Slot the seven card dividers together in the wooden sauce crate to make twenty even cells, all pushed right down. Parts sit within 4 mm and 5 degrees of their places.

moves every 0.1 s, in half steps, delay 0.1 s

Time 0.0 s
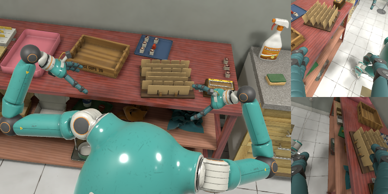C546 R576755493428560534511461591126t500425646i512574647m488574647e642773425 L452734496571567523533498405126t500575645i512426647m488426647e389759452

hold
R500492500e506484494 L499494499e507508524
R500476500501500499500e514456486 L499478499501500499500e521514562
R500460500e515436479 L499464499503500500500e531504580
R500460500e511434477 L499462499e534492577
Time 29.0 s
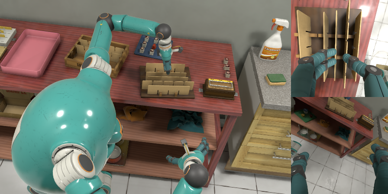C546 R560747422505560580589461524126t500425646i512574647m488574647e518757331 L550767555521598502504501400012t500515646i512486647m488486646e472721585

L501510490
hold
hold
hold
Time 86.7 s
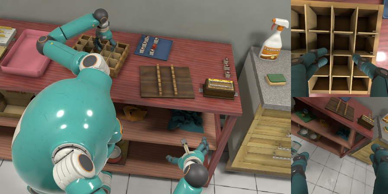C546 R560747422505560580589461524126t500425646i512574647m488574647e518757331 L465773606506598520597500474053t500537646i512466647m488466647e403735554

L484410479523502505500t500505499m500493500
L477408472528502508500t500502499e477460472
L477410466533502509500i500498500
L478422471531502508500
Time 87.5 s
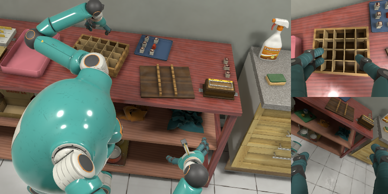C546 R560747422505560580589461524126t500425646i512574647m488574647e518757331 L457740597498584554595518474066t500542646i512459647m488459647e395721543

L499498499
hold
hold
hold
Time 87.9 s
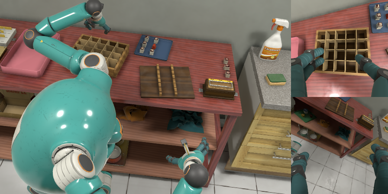C546 R560747422505560580589461524126t500425646i512574647m488574647e518757331 L457739597498584554595519474066t500542646i512459647m488459647e394721543

hold
hold
hold
hold
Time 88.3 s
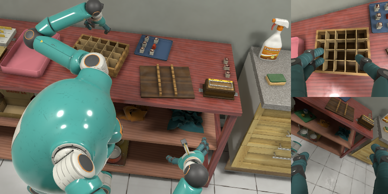C546 R560747422505560580589461524126t500425646i512574647m488574647e518757331 L457739597498584554595519474066t500542646i512459647m488459647e395721543

hold
hold
hold
hold
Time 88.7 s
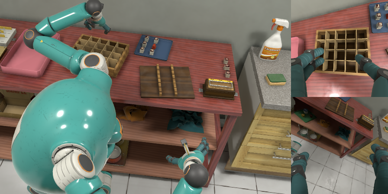C546 R560747422505560580589461524126t500425646i512574647m488574647e518757331 L457739597498584554595519474066t500542646i512459647m488459647e395721543

done
